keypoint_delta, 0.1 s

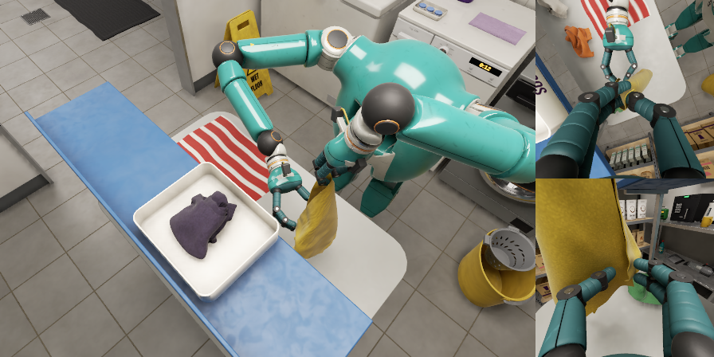R 97 754 370, 31 15 -94, -95 0 -32, 24, tips 0 -21 145, 12 20 146, -12 20 147. L 136 567 384, -18 97 16, 95 14 26, 0, tips 0 2 144, 12 1 147, -12 -3 147. Base. Camera 1809, 2 83 55, 100 -2 0

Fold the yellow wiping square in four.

R500500500496500499506500502t500505500i500496500m500495500 L500500500t500472480i500524485m500526484 B500500500
